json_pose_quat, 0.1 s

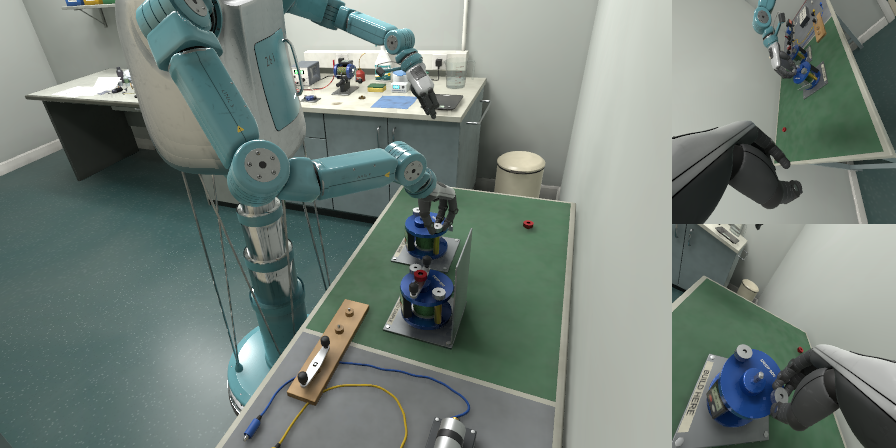R 477 -138 97, 0 0 -100, 73 68 0, 14, tips 12 34 123, 25 61 125, 6 63 125. L 459 298 210, 31 14 -94, -42 91 0, 11, tips 16 -28 124, 16 -65 125, 6 -43 74. Base. Camera 458 -999 656, -20 82 -53, 98 18 -9
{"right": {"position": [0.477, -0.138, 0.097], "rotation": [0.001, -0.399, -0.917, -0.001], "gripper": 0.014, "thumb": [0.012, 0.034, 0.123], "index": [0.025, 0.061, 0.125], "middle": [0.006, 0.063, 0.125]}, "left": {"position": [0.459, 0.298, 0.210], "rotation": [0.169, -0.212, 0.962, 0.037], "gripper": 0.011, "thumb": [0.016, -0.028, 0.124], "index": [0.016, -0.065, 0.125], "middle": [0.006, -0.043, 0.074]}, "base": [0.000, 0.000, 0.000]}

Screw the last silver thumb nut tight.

{"right": {"position": [0.478, -0.141, 0.098], "rotation": [0.001, -0.426, -0.905, 0.000], "gripper": 0.000, "thumb": [0.022, 0.070, 0.104], "index": [0.021, 0.043, 0.117], "middle": [0.005, 0.042, 0.114]}, "left": {"position": [0.459, 0.297, 0.210], "index": [0.015, -0.065, 0.125]}}
